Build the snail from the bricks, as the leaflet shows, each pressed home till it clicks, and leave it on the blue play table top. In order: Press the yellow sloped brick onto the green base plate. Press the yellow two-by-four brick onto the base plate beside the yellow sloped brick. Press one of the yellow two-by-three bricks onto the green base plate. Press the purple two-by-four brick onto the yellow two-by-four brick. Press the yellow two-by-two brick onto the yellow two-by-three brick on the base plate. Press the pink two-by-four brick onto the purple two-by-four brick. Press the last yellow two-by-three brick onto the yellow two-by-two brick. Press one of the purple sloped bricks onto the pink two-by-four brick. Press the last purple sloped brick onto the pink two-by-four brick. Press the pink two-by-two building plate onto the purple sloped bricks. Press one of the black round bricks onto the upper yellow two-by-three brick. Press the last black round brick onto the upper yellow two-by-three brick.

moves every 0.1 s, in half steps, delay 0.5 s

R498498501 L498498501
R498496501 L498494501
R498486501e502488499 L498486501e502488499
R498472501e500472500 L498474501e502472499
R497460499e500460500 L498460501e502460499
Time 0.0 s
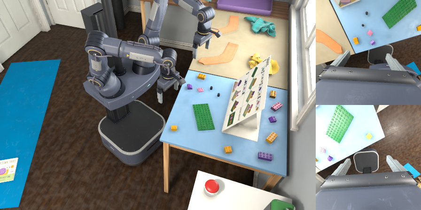C549 R508723461500600500433500426110e432650471 L557713534500600500433500426110e507646594

R497452499e500458500 L496452500e500458500
R498446501e500458500 L497446499e499458498
R498450501e500458500 L498450501e499458498
R498456501e500458500 L498456501e502458499
R498460501e502458499 L498458501e502458499
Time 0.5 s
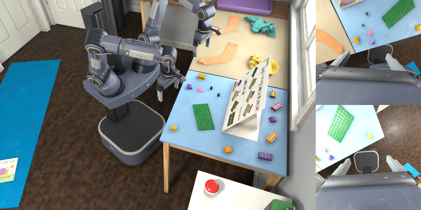C549 R509719461500600500433500426110e432648471 L557709534500600500433500426110e507643594

R498458501e502458499 L498456501e502456499
R498458501e500458500 L498458501e502458499
R498452501e500456500 L498454501e500456500
R497454502e500456500 L498456501e500456500
R496456500e500456500 L496454500e500456500
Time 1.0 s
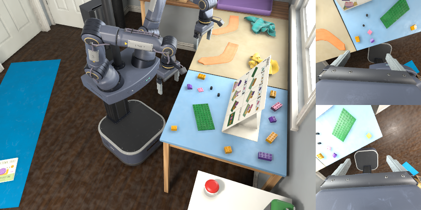C549 R509706461500600500433500426110e432636471 L557696534500600500433500426110e507632594

R497456499e502458499 L497454502e502456499
R498456501e502458499 L498456501e501458497
R498458501e502458499 L498458501e501458497
R498466501e502460499 L497466499e502458499
R498476501e503468498 L497476499e502466499
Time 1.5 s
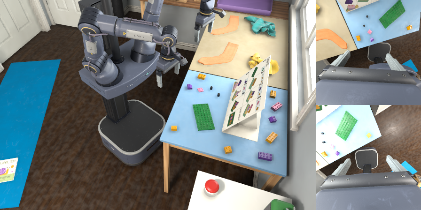C549 R508694461500600500433500426110e432625471 L557685534500600500433500426110e507620594

hold
hold
hold
hold
hold
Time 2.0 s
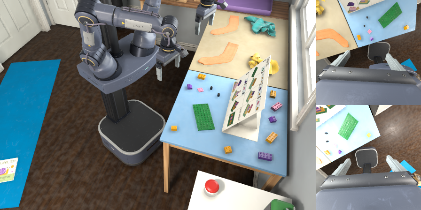C549 R509684461500600500433500426110e432613471 L557674534500600500433500426110e507609594

R477496492 L490514487500504500500
R453496483 L484532472500510500460
R429494474 L474552455500516500460
R412492468 L469564442500518500460
R397492462 L464578431499522498500
R388492459 L463584424499524498460
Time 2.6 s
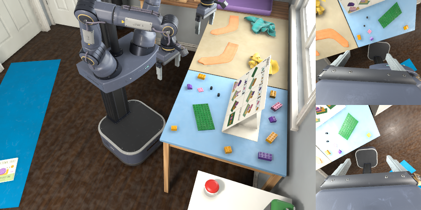C549 R509684461500600500433500426110e432611471 L557674534500600500433500426110e507607594

R385492458 L459588422500524500463
R384490459 L459588422500524500500
R384490459 L462588423497526499500
R385492458 L462588423497526499500
R384492456 L462590423498526501500
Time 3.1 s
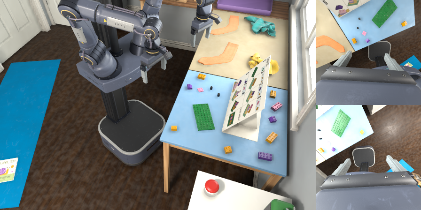C549 R490682454500600500433500426110e415608473 L550689521500600500423500436093e512608586

R383490457 L461590421498524501500
R389490460 L461590421499524498500
R401492465 L462588423499524498500
R412494468 L462590423497526499500
R430494476 L465588423497526499500
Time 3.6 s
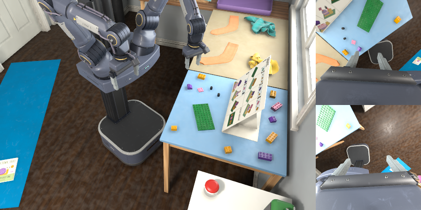C549 R459681442500600500433500426110e394606484 L540713500500600501410500456056e522614565

R446494483 L462590423498526501500
R461496488 L462590423500524500500
R478496494 L465584428499522498500
L468576433497522499500
L474564443497520499500
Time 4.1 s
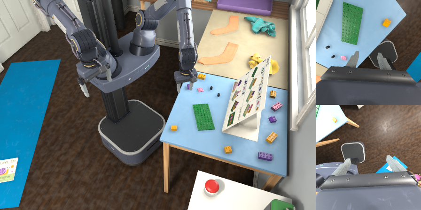C549 R432679432500600501433501426110e385606494 L530737479500600501403500477056e526628539

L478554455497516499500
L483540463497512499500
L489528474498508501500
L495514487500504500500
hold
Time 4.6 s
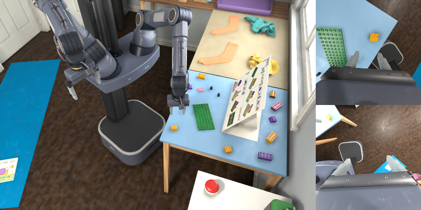C549 R423678428500600500433500426110e384607496 L520760459500600501400500499056e523650517

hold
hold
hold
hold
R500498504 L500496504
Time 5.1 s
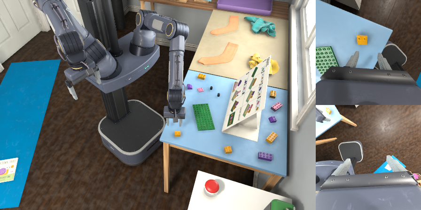C549 R423678428500600500433500426110e384607496 L516771450500600501400500509056e520662510

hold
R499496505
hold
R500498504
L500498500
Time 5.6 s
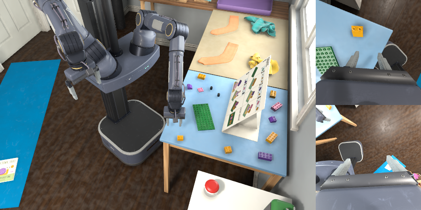C549 R423678429500600500433500426110e384607496 L516771450500600500400500509056e519662510

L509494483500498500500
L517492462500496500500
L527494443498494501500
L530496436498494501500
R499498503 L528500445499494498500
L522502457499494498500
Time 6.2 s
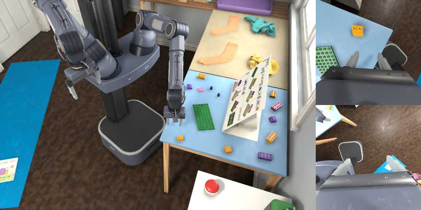C549 R423678429500600500433500426110e384607496 L516770450500600500400500509056e520661510

L512504477
L504504495
L501504502
hold
hold
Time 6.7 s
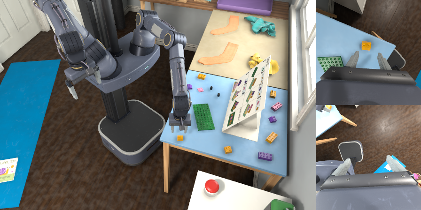C549 R423678429500600500433500426110e384607496 L523769436500600500400500504056e516674505

L499498503
L499500503
L499512503500504500500
L499524505500508500500
L499530505
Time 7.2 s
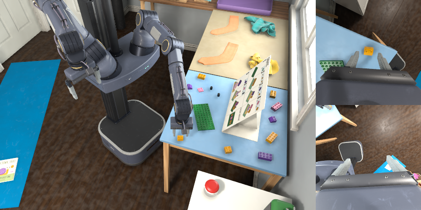C549 R423678429500600500433500426110e384607496 L524771433500600500400500503056e514680504

L499526503
L499518503
L499512503498500501460
L501506502498500501460
L499504503500500500460
L499500503500500500460
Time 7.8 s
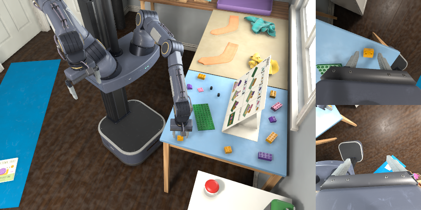C549 R423678429500600500433500426110e384607496 L524776433500600500400500506056e514683504

L499498503500500500463
hold
hold
hold
hold
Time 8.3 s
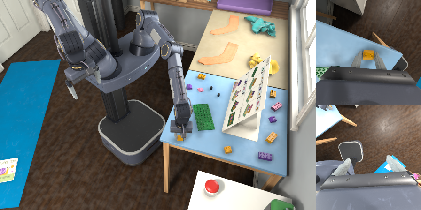C549 R423678429500600500433500426110e384607496 L524779433500600500400500506031e514686503

L499486503
L499474503
L499458503
L502452508
L517454529
L535462556500496500500
L554472585500494500500e566424554
L564482602500492500500
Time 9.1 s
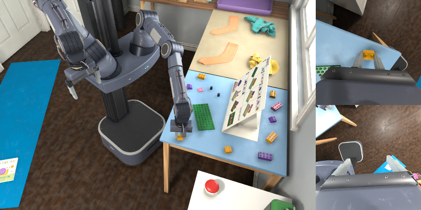C549 R423678429500600500433500426110e384607496 L524777433500600500400500506031e514684504

L571490611501492502500
L572496613501492502500
L570502609500492500500
L564506602502494499500
L555508591502494499500
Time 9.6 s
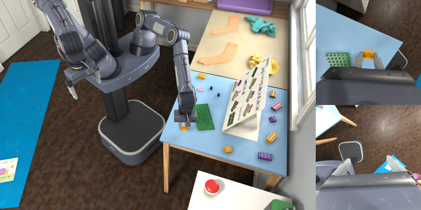C549 R423678429500600500433500426110e384606496 L531766444500600500400500504031e523667511

L547510577500494500500
L538512561500496500500
L529514546500496500500
L517514529
L509514516
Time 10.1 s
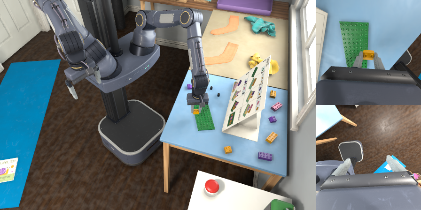C549 R423678429500600500433500426110e384606496 L549766472500600500400500497031e538654528

L502514508
L502512503
L501508502
L498504501
L498502501
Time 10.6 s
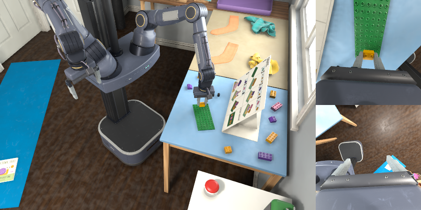C549 R423678429500600500433500426110e384606496 L558769486500600500400500493031e544653537

hold
hold
hold
L499500503
hold
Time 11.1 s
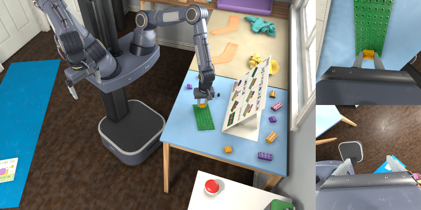C549 R423678429500600500433500426110e384606496 L559773487500600500400500493031e545655536

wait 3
L500506500
L500512500
L498514501
L498510501
L499508503
L499506503
L499506503
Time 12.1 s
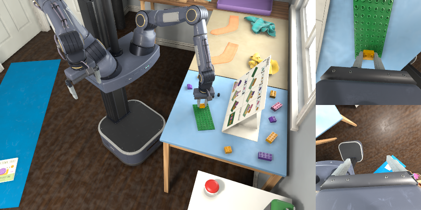C549 R423678429500600500433500426110e384606496 L559774487500600500400500493031e545655536

L498510501
L498514501
L498516501
L498514501
hold
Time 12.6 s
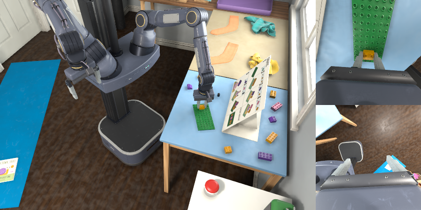C549 R423678429500600500433500426110e384606496 L559777487500600500400500493031e545657535

hold
L499508503
L499504503500500500515
hold
hold
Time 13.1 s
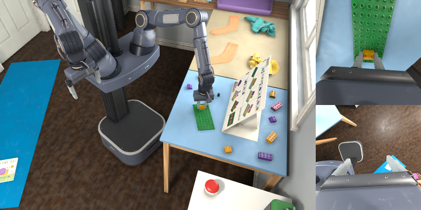C549 R423678429500600500433500426110e384606496 L559777487500600500400500493031e545658535

hold
L498498501
L498488501
L498476501
L500462500
L501450502500498500500
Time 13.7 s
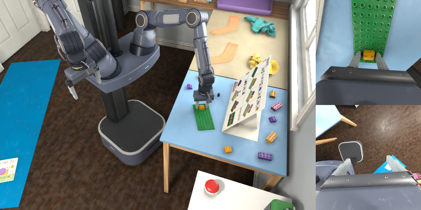C549 R423678429500600500433500426110e384606496 L559778487500600500400500493045e545658535

L508432507500490500500
L517416513501478502510
L527398519503460501500e491444540
L536386523503448501500
L543376526504440502500
L546374527505436504500
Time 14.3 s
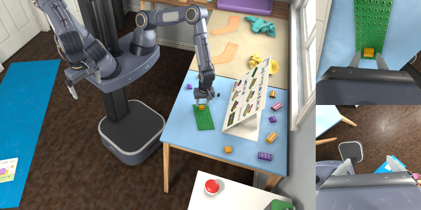C549 R423678429500600500433500426110e384606496 L559771486500600500400500492046e544653536

L547378528505434504500
L548376530504432502500
L547380528504434502500
L543386526503436505500
L536404523503446505500
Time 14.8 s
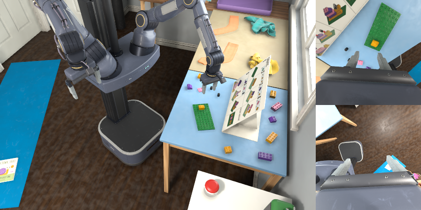C549 R423678429500600500433500426110e384607496 L567743491499600502410500456056e541638547

L532420519502456503500
L522440515501466502500
L516458512501476502500
L508476507500488500500
hold
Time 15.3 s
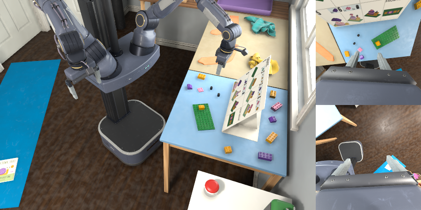C549 R423678429500600500433500426110e384607496 L579712498494600503451500413056e536628554

hold
hold
hold
hold
L498500501
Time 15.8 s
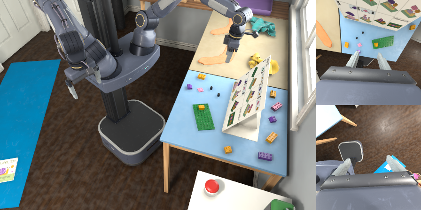C549 R423678429500600500433500426110e384607496 L585697501491600502478500403056e535627555

hold
L497500502
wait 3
B506502496
B517506488
B530511479
B541515471
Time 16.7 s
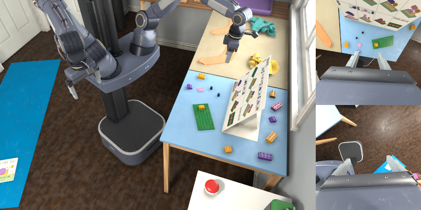C549 R423678429500600500433500426110e384607496 L585697501492600502478500403056e535627555

B550517465
B556519460
B561520457
B562521456
B560520458
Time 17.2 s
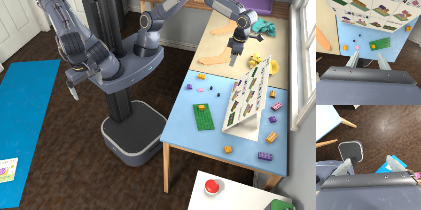C549 R426678426500600500430500429110e389607495 L591697491492600502473500404056e542627549

B555519461
B548516466
B540514471
B529510479
B516506488
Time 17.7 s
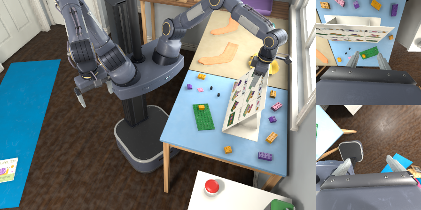C549 R437678414500600500420500441110e409607488 L610697454492600503459500409056e568627520

hold
hold
hold
hold
hold
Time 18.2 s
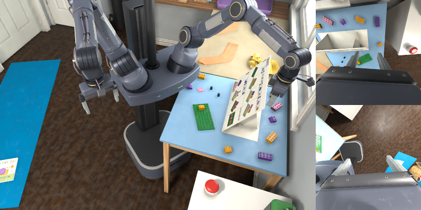C549 R443678406500600500414500449110e424607482 L619698426492600504450500414056e586627494

hold
L499498503
hold
hold
L514516501500490500500
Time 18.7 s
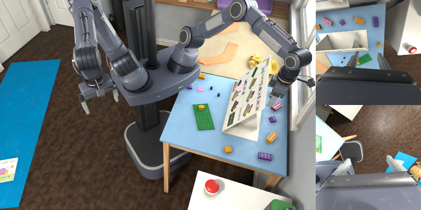C549 R442678406500600500414500450110e425607481 L618697426492600504449500414056e587627493

L532534500500480500500
L547556498501470502500
L557572499501460502500
L559590503501448502500
L558606504499440503500
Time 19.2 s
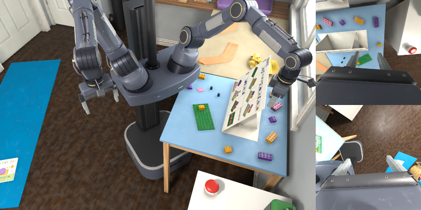C549 R442678406500600500414500450110e425607481 L619697426492600504450500413056e587627492

L548612507500438504500
L541614511499436505500
L536620514498436504500
L532620516498438504500
L526614517498444504500
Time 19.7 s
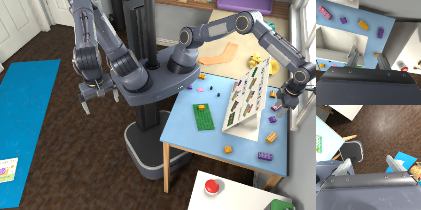C549 R442678406500600500414500450110e425607481 L632716425490599502485500401056e593637487

L523604519498452501500
L517588518498460501500
L515572514498468501500
L513556511498476501500
L508538507497484499500
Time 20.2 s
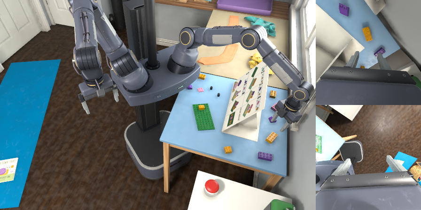C549 R442678406500600500414500450110e425607481 L643748428486599494541501409056e602654483

L503520505497490499500
hold
hold
hold
hold
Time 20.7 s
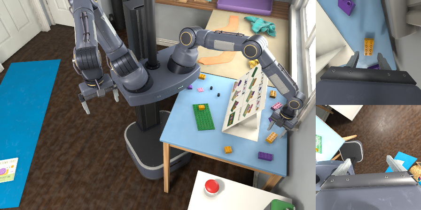C549 R442678406500600500414500450110e425607481 L647768431487599489567501425056e607667483

hold
L498496501
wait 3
L499514503
L499528503500502500500
L498532501
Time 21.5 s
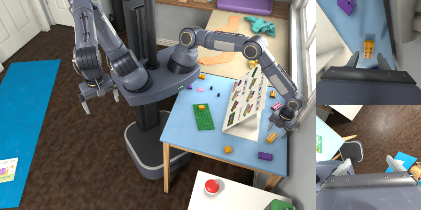C549 R442678406500600500414500450110e425607481 L647770432487598488569500428056e607668483

L500526500500500500500
L499520503
L499512503500500500460
L498508501500500500460
L498502501500500500460
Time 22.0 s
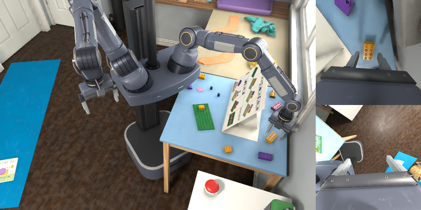C549 R442678406500600500414500450110e425607481 L647774432487598488568500427056e608670483

hold
L501498502500500500460
L500498500500500500469
hold
L498498501
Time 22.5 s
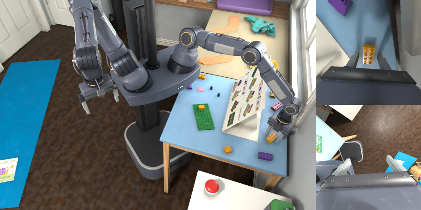C549 R442678406500600500414500450110e425607481 L647778432487598488568500427052e608675482

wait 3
L499486503
L499474503
L498458501
L497450502
L497434502501506497500
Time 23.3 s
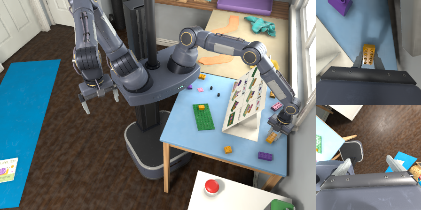C549 R442678406500600500414500450110e425607481 L647778432487598488568500427031e608675482

L493422504502512496500
L489402504504520495500
L488386507506526494500
L488378507506532494500
L491374508504536495500
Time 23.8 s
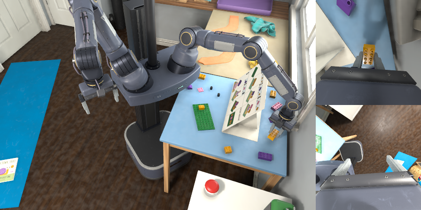C549 R442678406500600500414500450110e425607481 L647769432487599488568500427031e607669483

L489374509502538496500
L487370510502542499500
L479376515500544500500
L467380519501548502500
L444398530501552502500
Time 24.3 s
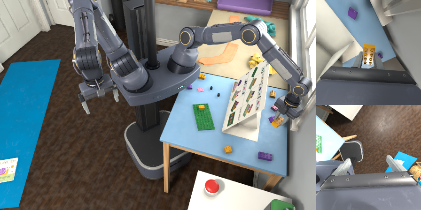C549 R442678406500600500414500450110e425607481 L645741433491599494550500413031e602650486

L421420539501556502500
L399452549499560503500e462432566
L391488552502558503500e466446566
L388520551502556503500
L392542549502552503500
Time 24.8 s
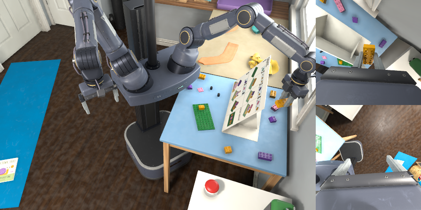C549 R442678406500600500414500450110e425607481 L639709436491600499511500401031e595633494

L398562548502550503500
L409574546501550502500
L416584542501548502500
L419590540502546503500
L423592538502544503500
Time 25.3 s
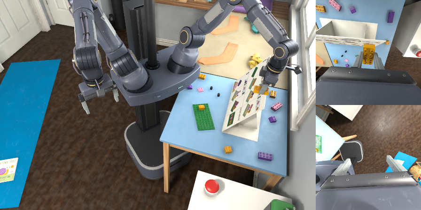C549 R442678406500600500414500450110e425607481 L612704449490599504460500408031e585617510

L426592536501544502500
L427594538501544502500
L431592536503542501500
L432592535503540501500
L439586531500538500500
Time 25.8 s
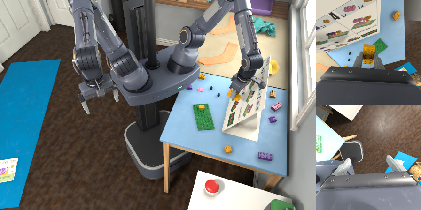C549 R442678406500600500414500450110e425607481 L589725460491599511424500435031e583615512

L445576529500534500500
L454562524501528502500
L463552519501524502500
L474540515500518500500
L483530510500510500500
